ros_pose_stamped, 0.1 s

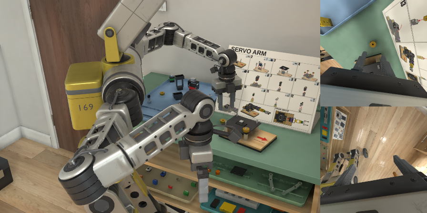R 219 -409 249, 0 0 -100, 0 -100 0, 110. L 448 260 88, 0 -1 -100, 98 20 0, 40. Base. Camera 90 -1194 876, 5 88 -46, 99 -9 -6
right_pose: {position: {x: 0.2193, y: -0.4089, z: 0.2494}, orientation: {x: -1.000, y: 0.000, z: 0.000, w: 0.000}}
right_gripper: {position: 0.1100}
left_pose: {position: {x: 0.4483, y: 0.2604, z: 0.0883}, orientation: {x: 0.633, y: 0.774, z: -0.002, w: 0.002}}
left_gripper: {position: 0.0405}
base: {forward: 0.0000, left: 0.0000, turn_left: 0.000}

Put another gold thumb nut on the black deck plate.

right_pose: {position: {x: 0.2197, y: -0.4091, z: 0.2493}, orientation: {x: -1.000, y: 0.000, z: 0.000, w: 0.000}}
left_pose: {position: {x: 0.4385, y: 0.2718, z: 0.0583}, orientation: {x: 0.633, y: 0.774, z: -0.003, w: 0.000}}
